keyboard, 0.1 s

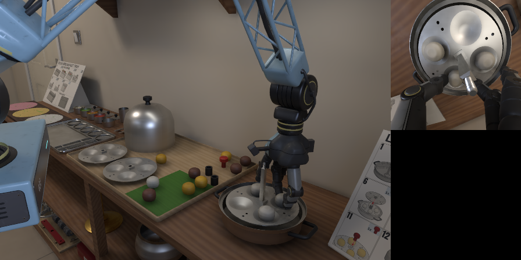R 224 430 693, 0 100 0, -13 0 99, 29, tips 0 -28 175, 30 105 172, 0 24 178, -30 100 174. Camera 1328, 0 34 94, 100 1 0

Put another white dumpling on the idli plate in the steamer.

> x15 thumb 0 -3 1 middle 0 3 1
